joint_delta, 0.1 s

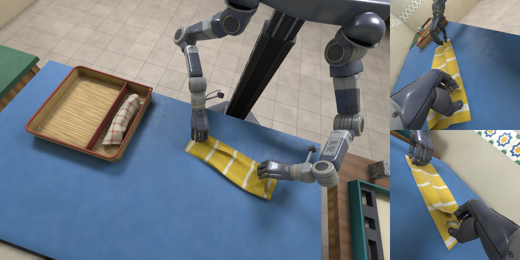R joints 98 46 -117 114 38 -35 3, 438 -187 23, 26 13 -96, 86 42 29, 16, tips 15 32 124, 21 62 126, 4 64 127, -13 62 122, -29 65 110. L joints 41 51 -68 73 82 -83 -73, 491 137 19, 0 0 -100, 6 100 0, 29, tips 15 -24 124, 21 -69 126, 4 -69 126, -14 -68 123, -30 -72 111. Torso joints 541. Base. Camera 814 -169 817, -45 -7 -89, -32 94 9

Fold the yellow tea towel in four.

R501501500501501500500515t499492500i500508499m500506498r501506500l500505499 L503500500496500499495525t500511500i499483498m501485498r501489499l502490498 B500500500
